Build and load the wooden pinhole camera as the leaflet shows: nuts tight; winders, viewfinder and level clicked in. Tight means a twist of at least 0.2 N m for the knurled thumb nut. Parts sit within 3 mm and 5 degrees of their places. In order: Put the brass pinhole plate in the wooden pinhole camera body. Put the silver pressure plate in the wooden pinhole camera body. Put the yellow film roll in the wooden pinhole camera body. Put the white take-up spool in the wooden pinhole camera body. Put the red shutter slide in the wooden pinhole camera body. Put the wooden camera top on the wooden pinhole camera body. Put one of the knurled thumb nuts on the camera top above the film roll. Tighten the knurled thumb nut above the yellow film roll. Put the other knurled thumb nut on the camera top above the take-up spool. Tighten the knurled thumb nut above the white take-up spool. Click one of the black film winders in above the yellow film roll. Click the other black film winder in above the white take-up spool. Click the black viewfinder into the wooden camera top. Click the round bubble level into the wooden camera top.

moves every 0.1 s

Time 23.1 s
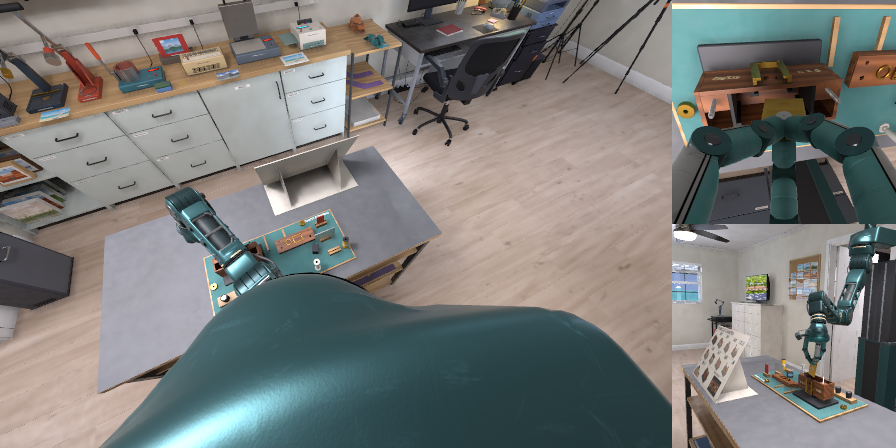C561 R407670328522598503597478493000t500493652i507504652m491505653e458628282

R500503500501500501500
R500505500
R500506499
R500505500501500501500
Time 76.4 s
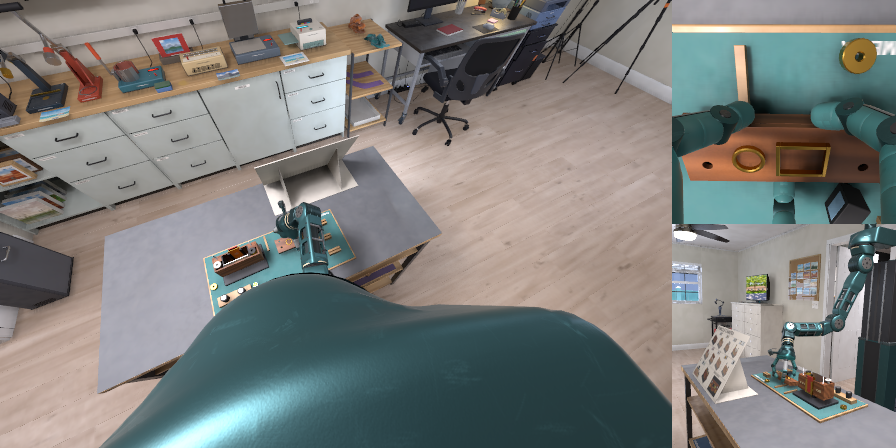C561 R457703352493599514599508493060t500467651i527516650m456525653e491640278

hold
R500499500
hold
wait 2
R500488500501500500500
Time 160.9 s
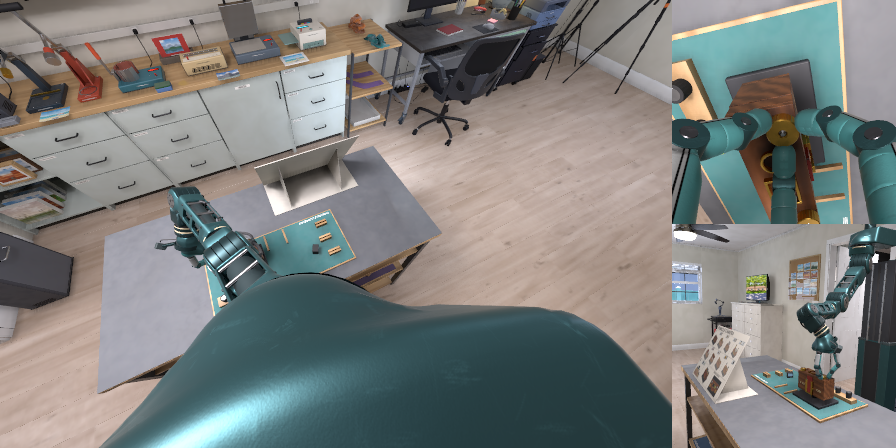C561 R395680321500600500535500594021t500481652i515509652m483510652e448614292

R500501500500554500500t500505498m507496497
R500500499500557500500i495497498m507496497
R500500499500559500500t500506497i494496497m509495496
R500500499500558500500t500507497i493496496m510494495
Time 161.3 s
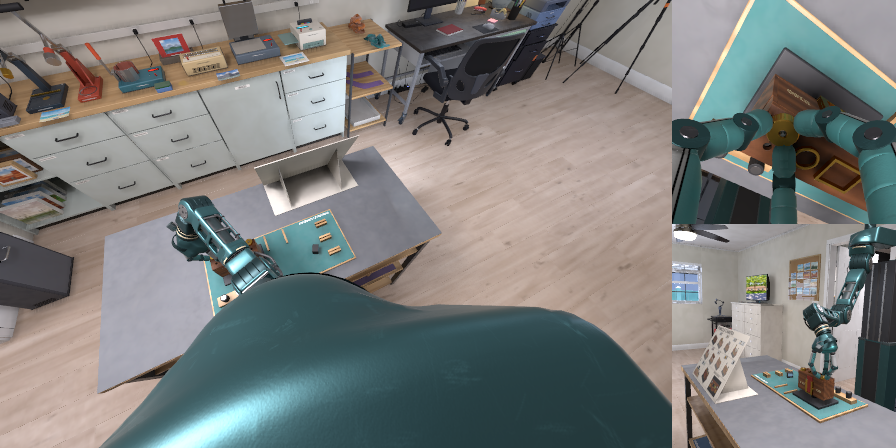C561 R395680321501600500591499541020t500481652i515509651m484510652e458628282

R500500499501556500500i492495496
R500500500501552500500t500505498i494497497m508495496
R499500500501540501500t500502499i498499499m502498499
R499500500500527501500t500499500i501500500m499500500
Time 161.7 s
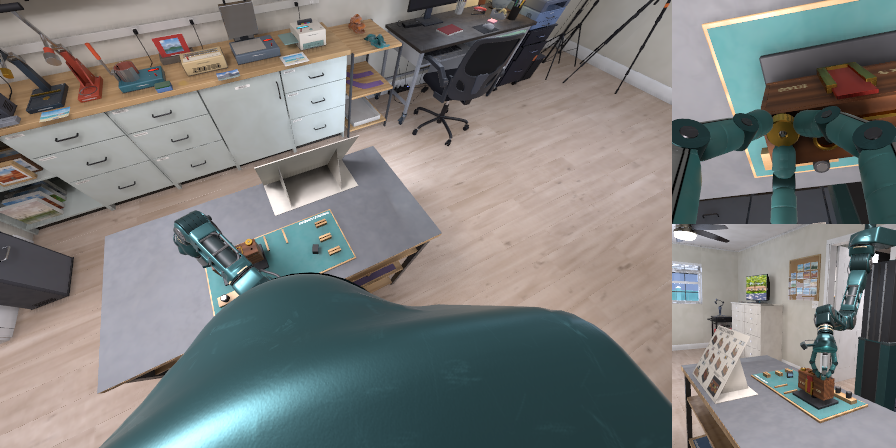C561 R395680321500600500596500471020t500481651i515509651m483510652e462634274

R499500500500514500500t500498500i501501500m499501500
hold
hold
hold
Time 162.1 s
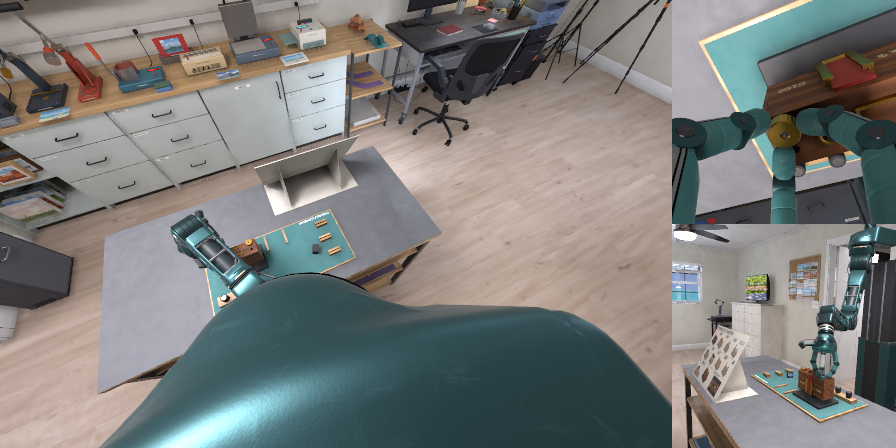C561 R395680321500600500591500459024t500480651i517510651m482511652e462634273

R500498499500492500500
R500497499500482500500
R501498500500467500500
R501500501500455500500
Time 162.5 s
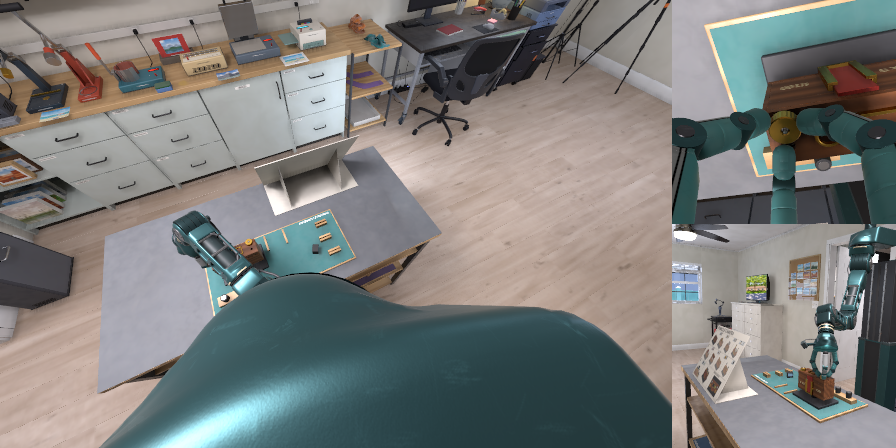C561 R395680320500600500599500483024t500479651i517510651m482510652e462633275

R500500501500446500500i501500500m499500500
R499500501500443500500t500499500i502501500
R499500501499441500500
R500500501499441500500t500499501i502501501
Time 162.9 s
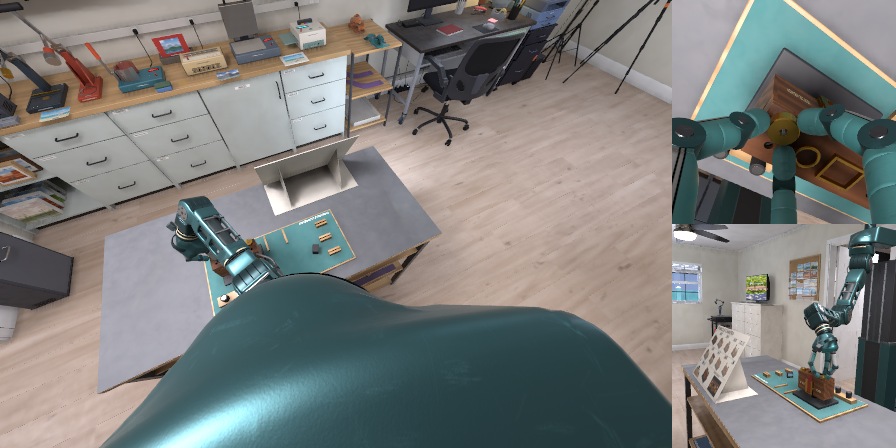C561 R395680320501600501581499558026t500479651i518510651m481511652e456625284

R500499500499444500500t500499501m499501500
R500499500500448500500t500501501i500500501m501499501
R499500500500460500500t500504500i497498500m503498500
R500502499499474500500i496498500m504498500
